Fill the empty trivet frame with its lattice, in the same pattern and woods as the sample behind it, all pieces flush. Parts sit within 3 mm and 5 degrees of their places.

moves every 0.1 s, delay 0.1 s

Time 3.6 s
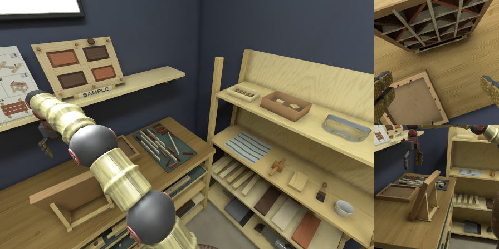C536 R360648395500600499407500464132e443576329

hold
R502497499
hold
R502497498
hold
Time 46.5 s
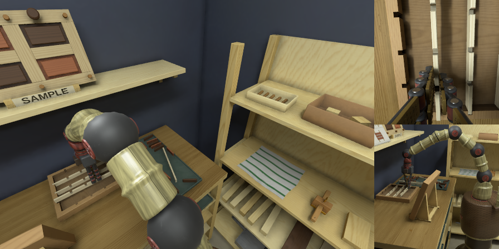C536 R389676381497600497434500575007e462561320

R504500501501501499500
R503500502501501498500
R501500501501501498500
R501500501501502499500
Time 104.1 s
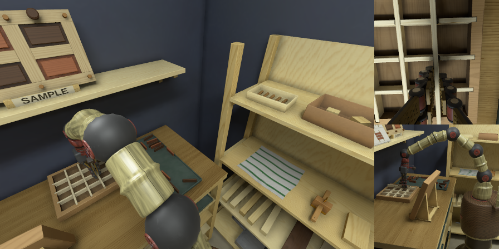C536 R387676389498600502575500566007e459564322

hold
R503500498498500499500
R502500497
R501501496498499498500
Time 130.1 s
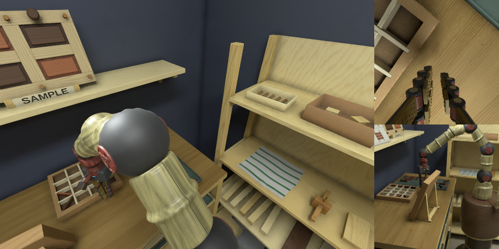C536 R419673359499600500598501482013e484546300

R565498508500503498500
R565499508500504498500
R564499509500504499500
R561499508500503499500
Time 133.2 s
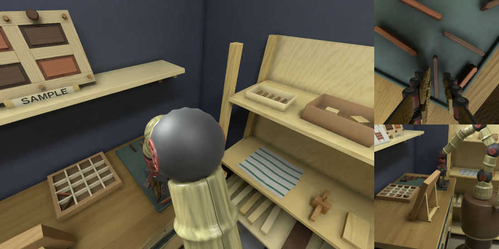C536 R469683366500600500596500472020e501544296

hold
hold
hold
hold
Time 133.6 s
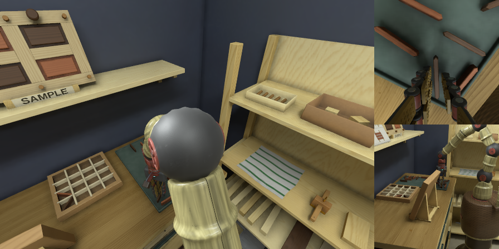C536 R469684366500600500596500472013e501544296

hold
hold
R501497499
R501491499
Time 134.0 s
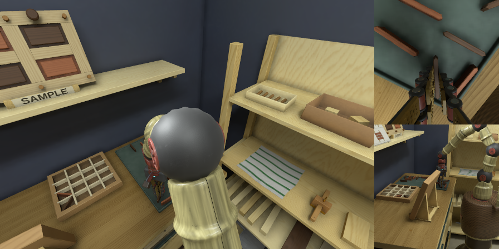C536 R469684366500600500596500472007e501544296

R501485499
R500481499
R499481499
R494483500501499500500
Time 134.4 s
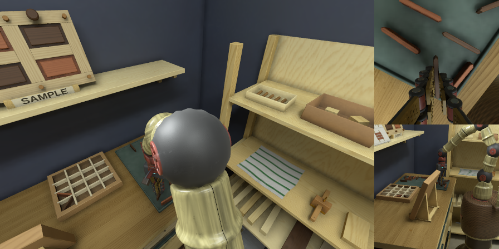C536 R468677366500600500596500472007e503542292

R486486502
R472489504501498499500
R457493507501498499500
R444496510501497500500
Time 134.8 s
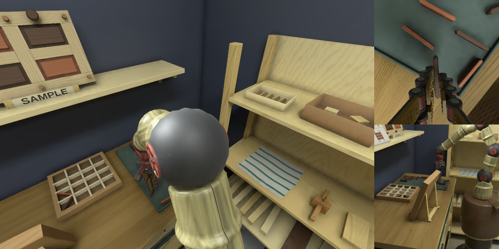C536 R456672369502600502597499474007e499543295

R437498511501496501500
R434498511502496501500
R434499511502497501500
R434499511502497501500
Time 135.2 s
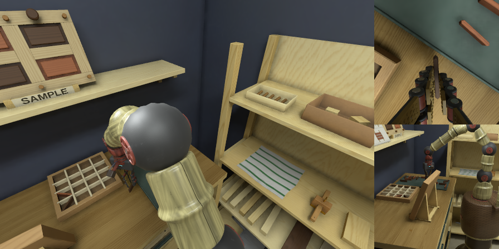C536 R429672373503600504598498479007e485547304

R434499511502496502500
R434498511502496502500
R434498511502496501500
R434498511501496501500
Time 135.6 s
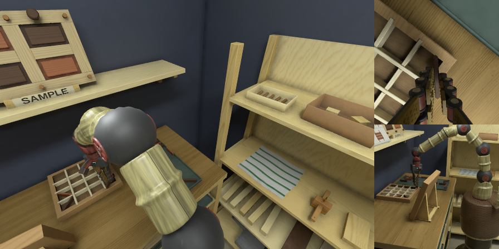C536 R404672377502600506599499484007e473552310

R434500511501496501500
R437499512502496502500
R441499511502497502500
R450499509502497501500
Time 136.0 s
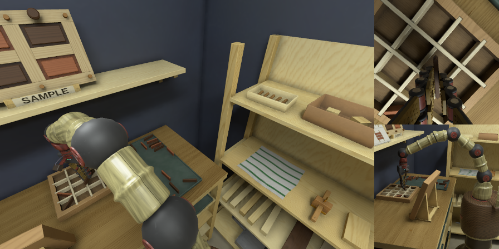C536 R376672382502600507599499489007e456563317

R461500508502497501500
R473501506502498501500
R483501503502499501500
R493501501
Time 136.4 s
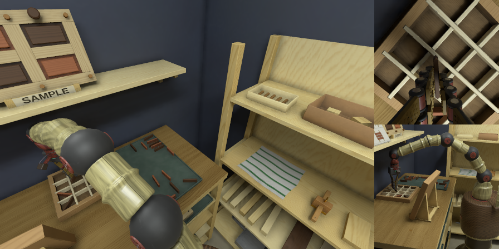C536 R361673385502600510600499493007e444573321

hold
hold
hold
hold
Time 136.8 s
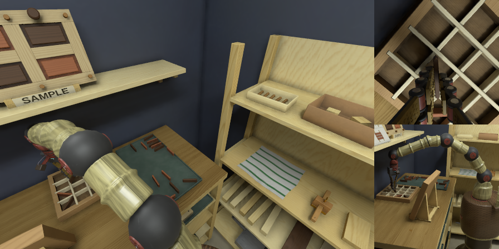C536 R359673385501599511600500493007e443574321

hold
R501498501
hold
hold
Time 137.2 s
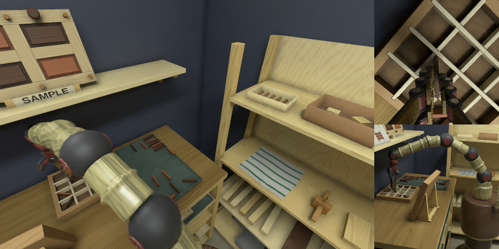C536 R359673386501599511600500493007e443575322

hold
R502500499
R502501500
R502503499
R502503498
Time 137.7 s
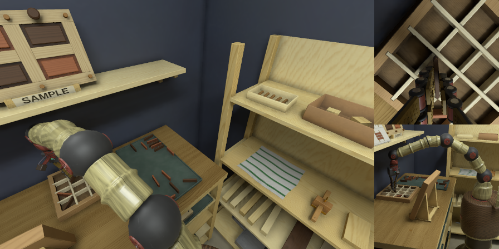C536 R359674386501599511600500493007e443575322

R502503497
R501501497
R501501497498500501500
R501502499496500501500
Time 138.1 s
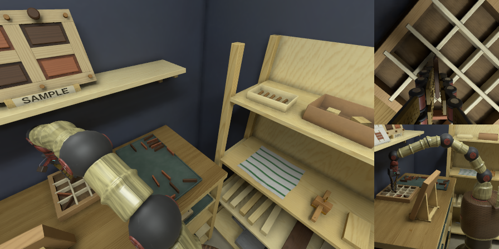C536 R359676385501599510600500493007e443575322

R502503500494500500500
R502504501493500500500
R502505501494500500500
R502505501
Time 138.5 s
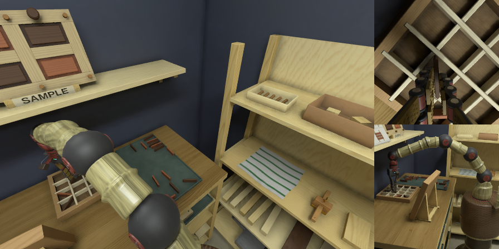C536 R359677385500600503600500493007e442577324

R501503500499500500500
R501502499
R501503499
R501503500
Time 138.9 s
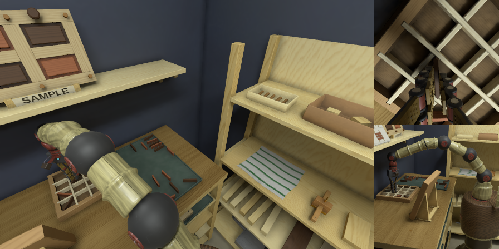C536 R360679386500600500600500493007e441579326

R501503500
hold
hold
R501499499500500501510
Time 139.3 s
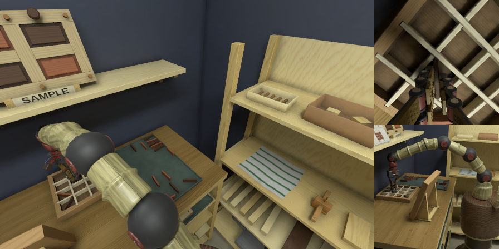C536 R359681386500600500600500493007e441580327

R501499499500500501506
hold
hold
hold
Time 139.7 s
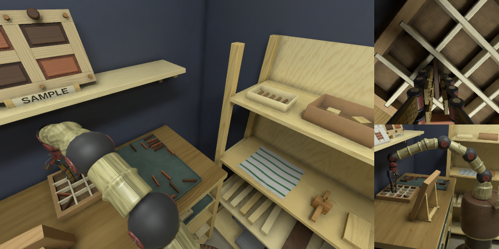C536 R360681386500600500600500493014e441580326

hold
R501496500
R501489500
R502483500
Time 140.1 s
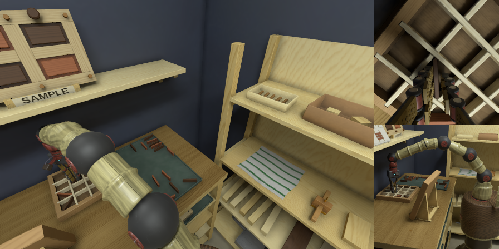C536 R360681386500600499600500493013e441580326

R505481503500498500500
R514485507500495500500
R528489514500491500500
R542492519500487500500
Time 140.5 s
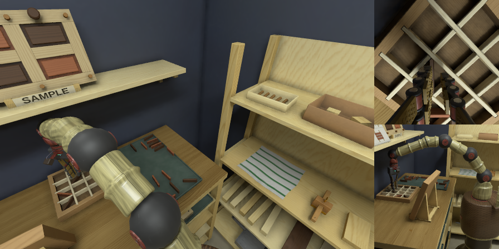C536 R366674389500600500600500500013e446575327

R554495522500484500500
R559497524500483500500
R561499526500483499500
R559499529500483499500
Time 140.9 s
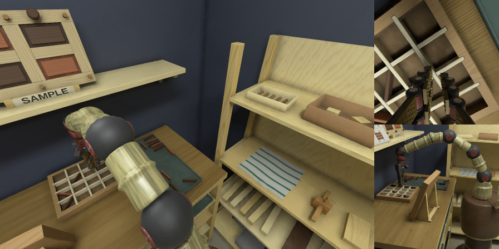C536 R386673398499600500598501522013e455569328

R555499534500483499500
R550498541500483500500
R542498548500483500500
R532499554500484499500
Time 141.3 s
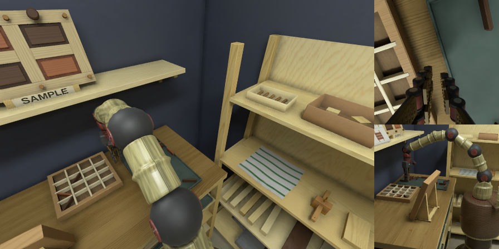C536 R409673414499600499589501546013e466566334

R519500556501486499500
R509503553501488499500
R501505545501490500500
R498507534501493500500
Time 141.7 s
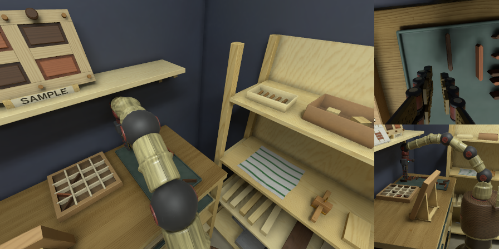C536 R416674437500600499578501563013e468577348

R497507521502496500500
R498506510
R499502503
hold
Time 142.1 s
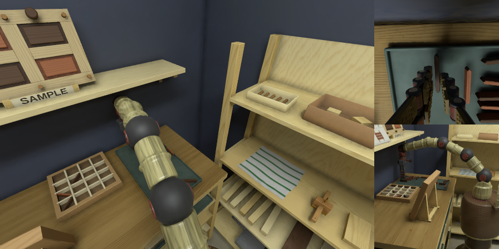C536 R415678446500600500575500567013e466587355

hold
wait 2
R500498498
R499497496
hold
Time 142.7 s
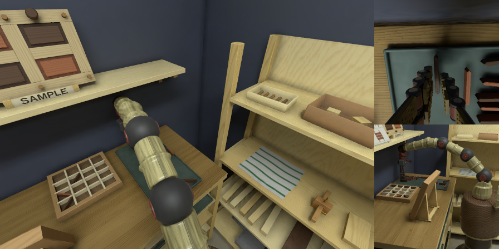C536 R415678446500600500575500567013e465587356

hold
hold
R502503499500500500507
R503507498
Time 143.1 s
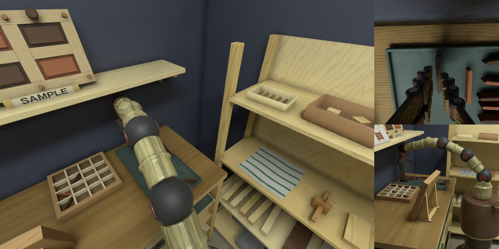C536 R415678446500600500575500567013e465587356

R503508497
R502506498
R501505499
R500505499
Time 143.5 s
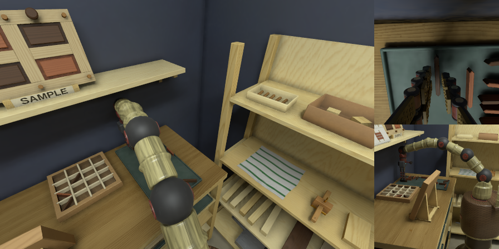C536 R415682446500600500575500567020e465588356

R500503498
hold
hold
hold
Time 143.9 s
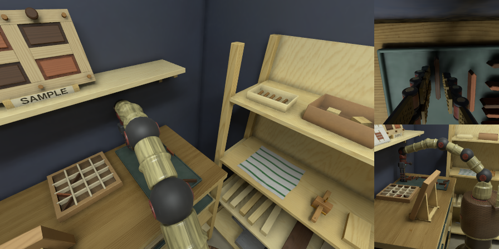C536 R415684445500600500575500567020e465588356

hold
hold
R501498499500500500480
hold
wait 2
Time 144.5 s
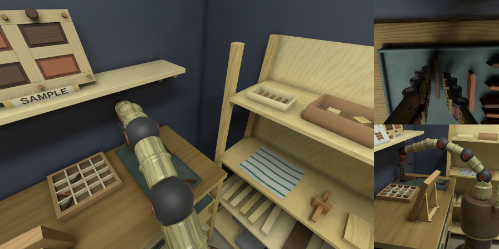C536 R415684446500600500575500567020e465588356

hold
hold
hold
hold
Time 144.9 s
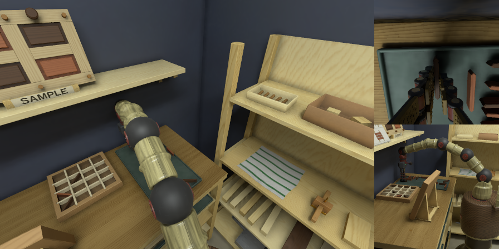C536 R415684446500600500575500567007e465588356

hold
hold
R500494498
R500488498
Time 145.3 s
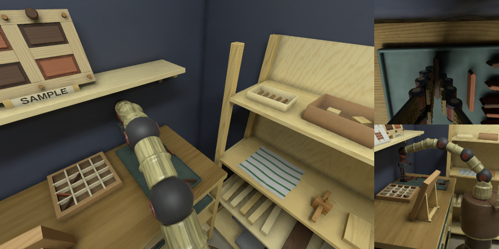C536 R415684445500600500575500567007e465588356

R500482499
R501479499
R502480495
R503485487501499501500
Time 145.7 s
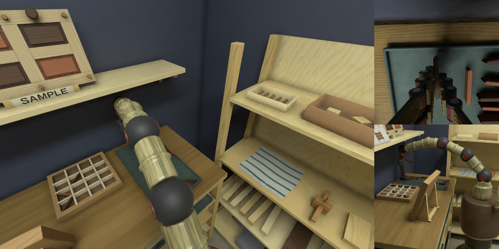C536 R415677445500600500575500567007e466585355

R505488475501497501500
R509488459501495501500
R509490445501494501500
R507493435501492501500
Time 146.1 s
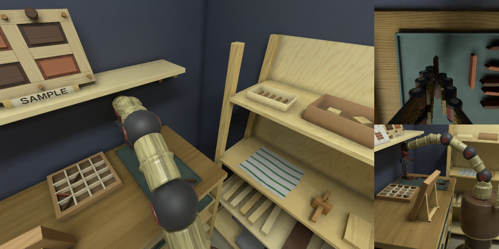C536 R418673432498600502571500570007e471570341

R500496432500490501500
R490498432500488501500
R476499438500485501500
R461499446500483501500
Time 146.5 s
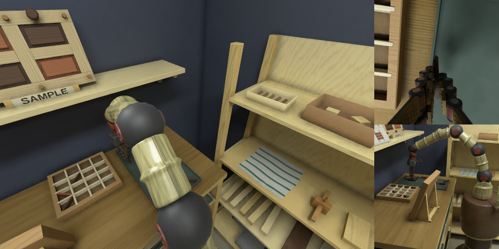C536 R415672405496600504559499581007e474557323

R448499457499483501500
R439499469499482501500
R436499477500482502500
R437499479500482503500
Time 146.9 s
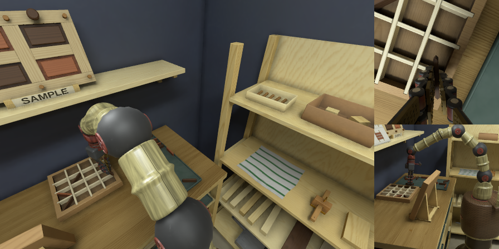C536 R393672388494600503536500593007e464560320

R446498477500483503500
R459498474500485503500
R474500476500488503500
R486501481500492503500
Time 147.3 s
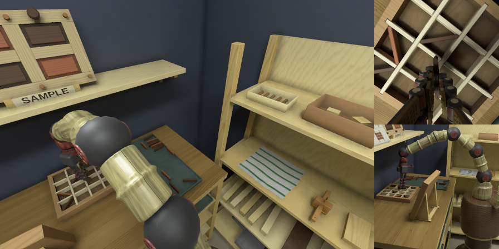C536 R374672379492600501515500599007e457563318

R494501488500496502500
hold
hold
hold
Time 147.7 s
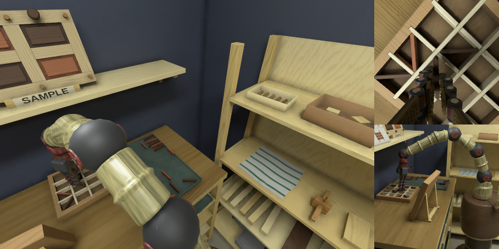C536 R369673374489599501508500600007e455563316

hold
hold
R502498501
hold
hold
